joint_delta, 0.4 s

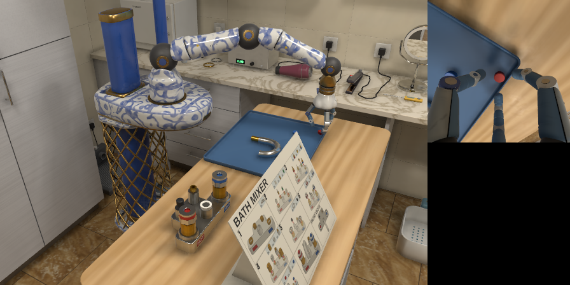R joints -31 71 -23 46 24 68 11, 645 240 42, -1 0 -100, 100 4 -1, 54, tips 0 -35 147, 31 17 146, -30 17 147. Torso joints 589. Base. Camera 980 -1177 810, -44 74 -52, 86 50 -2

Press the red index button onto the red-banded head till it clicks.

R500497501508502489497499i499500501m500500500
